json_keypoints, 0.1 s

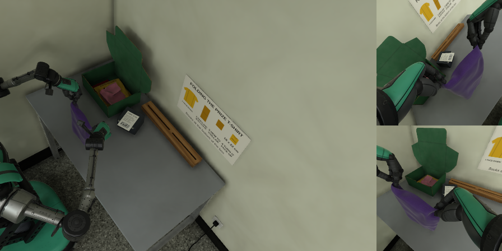R 482 -80 244, -12 57 -81, 98 21 0, 0, tips 14 40 125, 21 50 126, 5 49 125, -13 47 122, -28 49 109. L 482 101 278, -3 -5 -100, -92 39 0, 0, tips 14 -53 119, 27 -51 125, 3 -57 126, -12 -49 122, -27 -50 109. Base. Camera 131 -797 1534, 48 30 -82, 74 -65 19
{"right": {"points": [497.2, -149.0, 341.0, 472.6, -82.2, 243.8, 492.1, -78.0, 243.8], "thumb": [13.5, 40.1, 125.4], "index": [21.4, 50.3, 125.7], "middle": [5.4, 48.7, 124.9], "ring": [-12.7, 47.2, 121.8], "little": [-27.8, 48.8, 109.1]}, "left": {"points": [485.5, 106.9, 397.6, 473.3, 105.1, 277.9, 491.7, 97.3, 277.8], "thumb": [14.1, -53.1, 119.4], "index": [27.2, -51.2, 124.9], "middle": [2.6, -56.7, 125.6], "ring": [-12.2, -48.5, 121.8], "little": [-27.3, -50.3, 109.2]}, "base": [0.0, 0.0, 0.000]}

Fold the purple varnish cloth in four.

{"right": {"points": [501.1, -149.4, 347.2, 481.3, -83.9, 248.2, 501.2, -80.9, 248.3], "thumb": [19.6, 78.2, 106.1], "index": [18.8, 29.6, 115.7], "middle": [5.0, 39.5, 119.8], "ring": [-12.7, 47.5, 121.8]}, "left": {"points": [491.3, 108.2, 389.4, 480.3, 107.2, 269.5, 499.5, 101.6, 269.4], "thumb": [19.2, -71.0, 108.5], "index": [19.8, -36.9, 117.9], "middle": [4.5, -45.6, 120.5]}}
